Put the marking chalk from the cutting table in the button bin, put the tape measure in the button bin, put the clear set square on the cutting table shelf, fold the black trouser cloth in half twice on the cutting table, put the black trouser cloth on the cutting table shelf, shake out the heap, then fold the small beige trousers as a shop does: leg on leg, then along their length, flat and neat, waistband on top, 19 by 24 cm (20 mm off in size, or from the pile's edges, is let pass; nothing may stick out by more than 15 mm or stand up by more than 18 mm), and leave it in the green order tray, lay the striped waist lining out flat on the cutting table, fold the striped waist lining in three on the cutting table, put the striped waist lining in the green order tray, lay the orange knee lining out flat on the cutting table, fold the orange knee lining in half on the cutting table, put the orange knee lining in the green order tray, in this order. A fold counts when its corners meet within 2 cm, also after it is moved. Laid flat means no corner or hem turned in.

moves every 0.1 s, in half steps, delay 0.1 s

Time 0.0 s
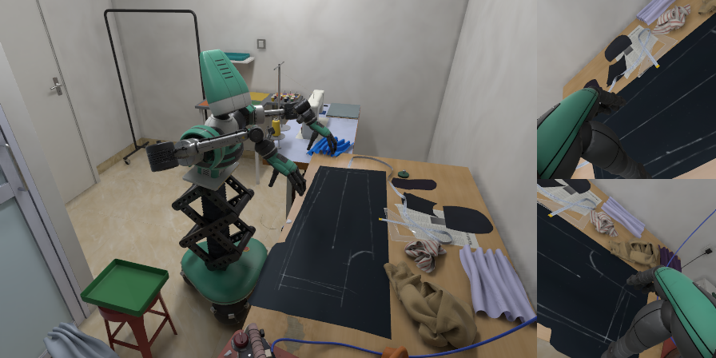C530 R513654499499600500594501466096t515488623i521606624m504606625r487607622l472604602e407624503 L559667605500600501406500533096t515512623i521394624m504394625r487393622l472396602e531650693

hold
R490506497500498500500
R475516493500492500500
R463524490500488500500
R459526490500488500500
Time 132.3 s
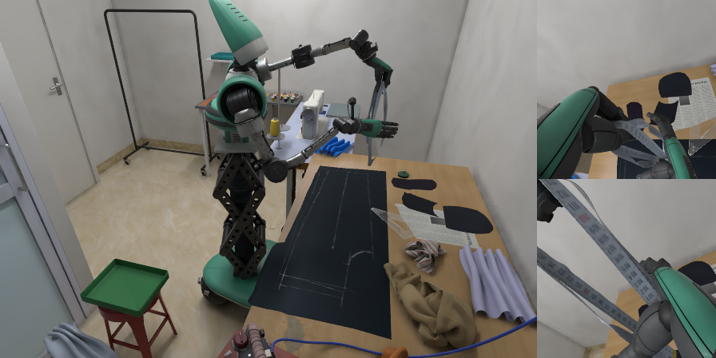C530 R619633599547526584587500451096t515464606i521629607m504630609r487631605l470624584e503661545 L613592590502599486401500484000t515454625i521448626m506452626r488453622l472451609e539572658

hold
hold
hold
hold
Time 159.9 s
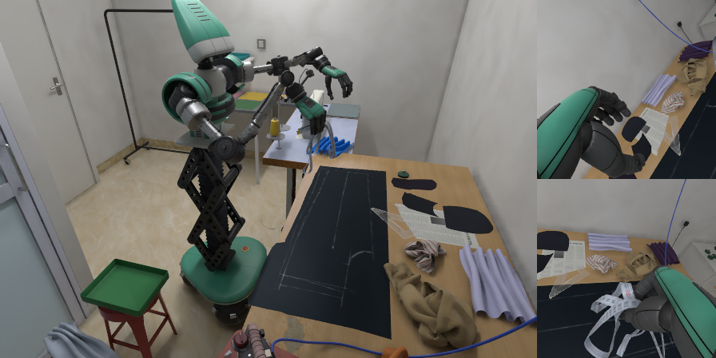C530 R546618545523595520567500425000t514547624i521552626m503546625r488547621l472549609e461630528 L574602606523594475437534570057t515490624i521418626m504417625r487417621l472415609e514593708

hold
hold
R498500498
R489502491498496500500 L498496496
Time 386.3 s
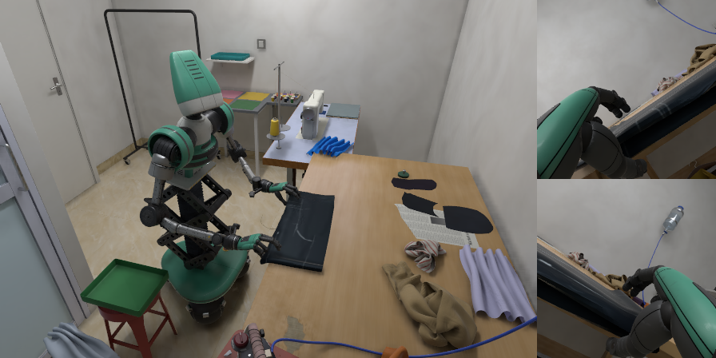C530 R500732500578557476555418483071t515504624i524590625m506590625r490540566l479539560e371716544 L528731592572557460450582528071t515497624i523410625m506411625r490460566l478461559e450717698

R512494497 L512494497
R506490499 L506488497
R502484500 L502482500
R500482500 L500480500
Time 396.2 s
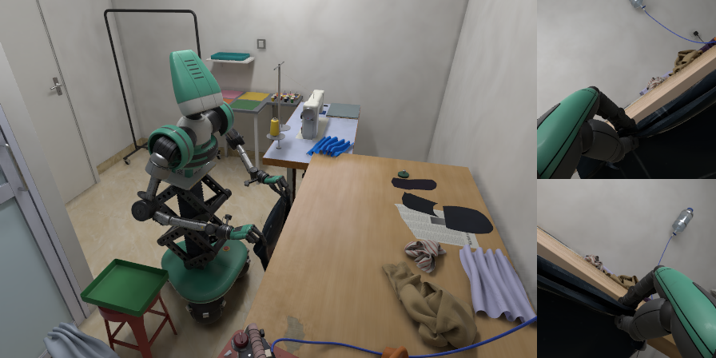C530 R490734518576562480560421484000t515535625i525548625m508551627r490543556l478542551e359714553 L519732610562562453450578538000t515465625i525452625m506450626r490457556l478458551e446706720

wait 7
R500504498 L500502502
R500514498e500512502 L500512502e485520496
R498526500e500524500 L498526500e475540493
R498538500e498536498 L498540500e475554491
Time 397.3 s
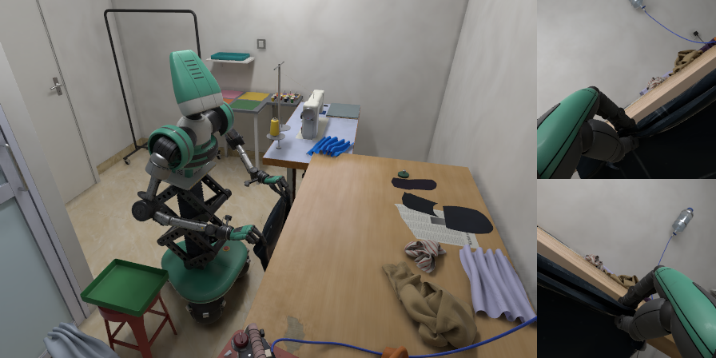C530 R490735517576562480560421484000t515535625i525548625m508551627r490543556l478542551e359715553 L519733610562562453451578538000t515465625i525452625m506450626r490457556l478458551e445707719

R500544500e500542500 L500544500e475558491
R500552500500500502500e502546502 L500552500e472560487
R500552500e502544504 L500552502e472558487
R500546500e502542502 L500546502500500500500e479554490
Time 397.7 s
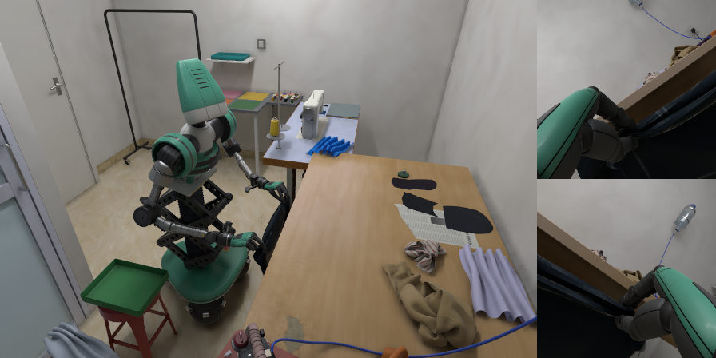C530 R490744518576562480560422484000t515535625i525548625m508551627r490543556l478542551e359724554 L519742609562562453450578538000t515465625i525452625m506450626r490457556l478458551e439719717

R500542500e500542500 L500542500e483552492
R500542500e500542498 L500542500e485552492
R500544500e500542500 L500542500e485552492
R500540500e500542500 L500538502e487550493
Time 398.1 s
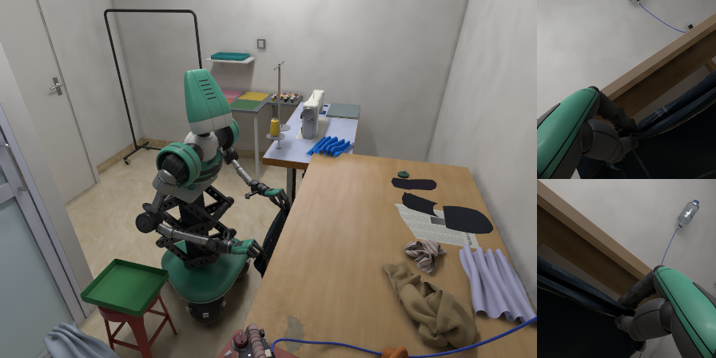C530 R490756518575563480561422484000t515535625i525548625m508551627r490543556l478542551e359733554 L519754610562563453450578538000t515465625i525452625m506450626r490457556l478458551e435731715

R500540500e500542500 L500538500e485550494
R500542500e500542500 L500542500e483550490
R500538500e500540500 L500540500e485548490
R498538500e498540500 L500538500e483548490
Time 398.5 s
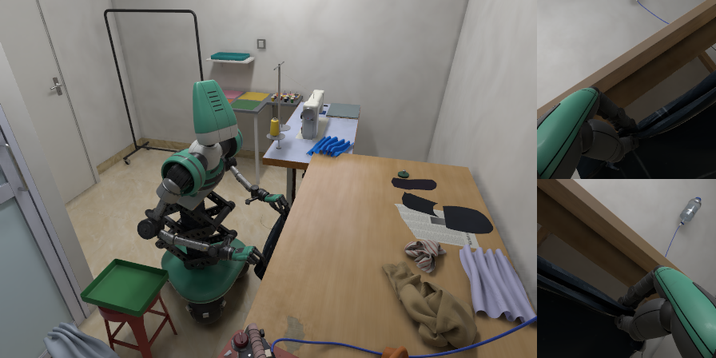C530 R490765518575563480561422484000t515535625i525548625m508551627r490543556l478542551e359742554 L519763610562563453450578538000t515465625i525452625m506450626r490457556l478458551e432742713

R498538500e498540500 L500538502e481548488
R500538500e500542500 L500538502e481548488
R500538500e500542500 L500536500e478548484
R500540500e500542500 L500538500e474550479
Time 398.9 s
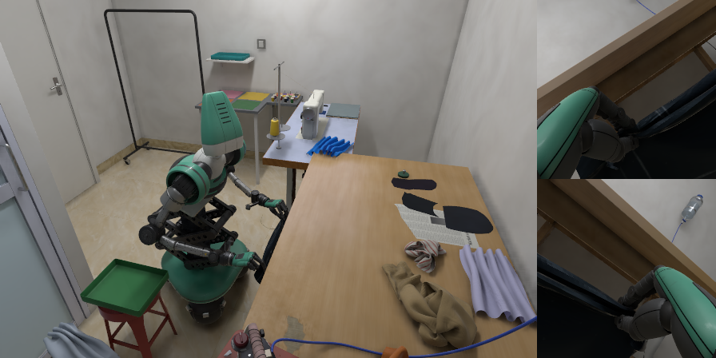C530 R490773518575563480561422484000t515535625i525548625m508551627r490543556l478542551e359750554 L519772610562563453450578538000t515465625i525452625m506450626r490457556l478458551e428752711

R500540500e500542500 L500538500e467550473
R500534500e500540500 L500534500e467548469
R500528500500500498500e500538498 L502528500e475544476
R500516498e498532498 L502516500498500498500e487538487
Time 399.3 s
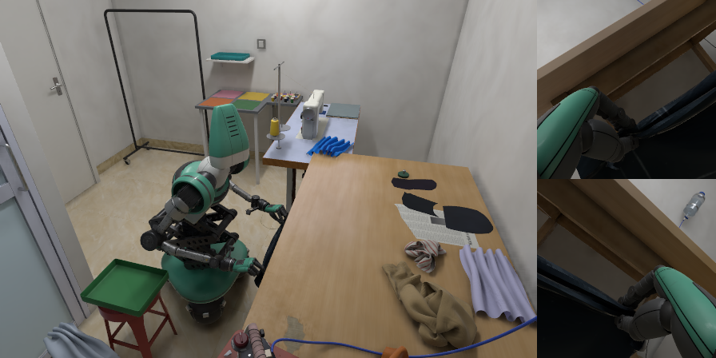C530 R490782518575563480561422484000t515535625i525548625m508551627r490543556l478542551e359759554 L518780610562563453450578538000t515465625i525452625m506450626r490457556l478458551e421762706

R502506500498500498500e500520498 Le484522484
R500496500 L500498500500500498500
R498494500500500498500
L498502502
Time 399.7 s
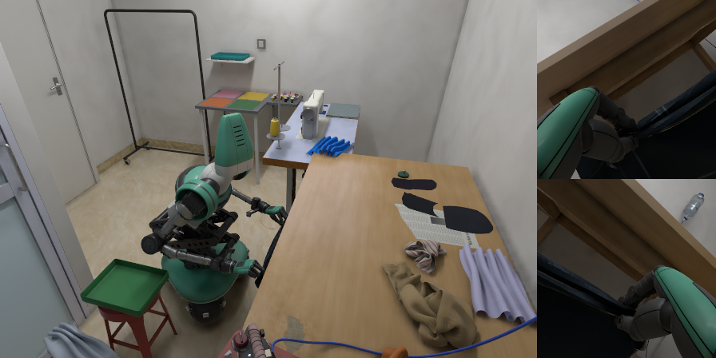C530 R490783517576562479560421484000t515535625i525548625m508551627r490543556l478542551e359764553 L519782609563562452451579537000t515465625i525452625m506450626r490457556l478458551e419767703

hold
L500502500
R500502500
hold
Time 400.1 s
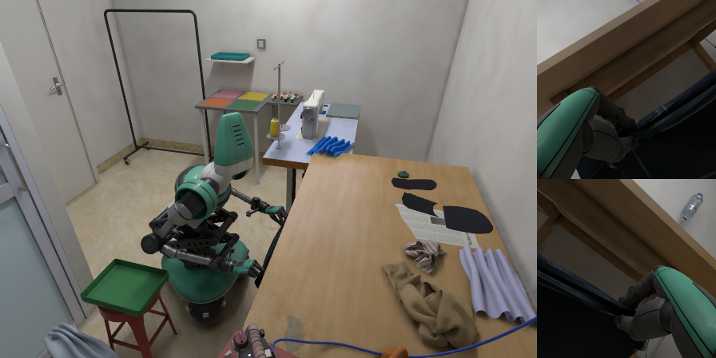C530 R490783517576561479559421484000t515535625i525548625m508551627r490543556l478542551e359763553 L519782610563562452451579537000t515465625i525452625m506450626r490457556l478458551e418767703

hold
hold
hold
hold
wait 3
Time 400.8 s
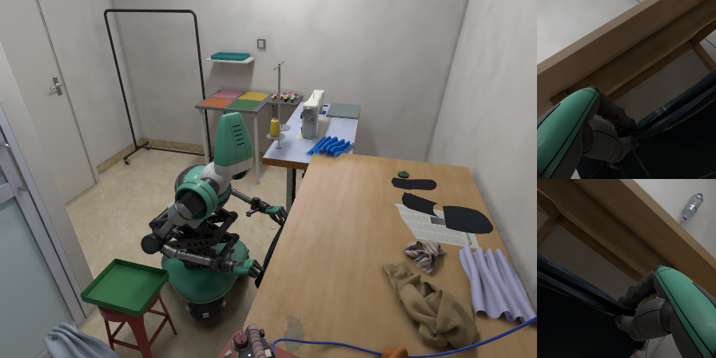C530 R490784517576561479559421484000t515535625i525548625m508551627r490543556l478542551e359763553 L519782609563562452451579537000t515465625i525452625m506450626r490457556l478458551e418767703

hold
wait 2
Le507500507
Le520498520
Le531496531
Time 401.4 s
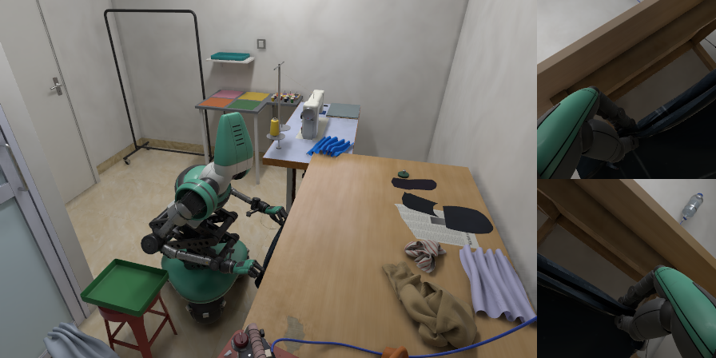C530 R490784517576561479559421484000t515535625i525548625m508551627r490543556l478542551e359764553 L519782610563562452451579537000t515465625i525452625m506450626r490457556l478458551e419767703

Le540494534
R500506496 L500504496e535498524
R501512490500502500500 L501510490e523506508
R502518484500504500500 L502520484e511514489
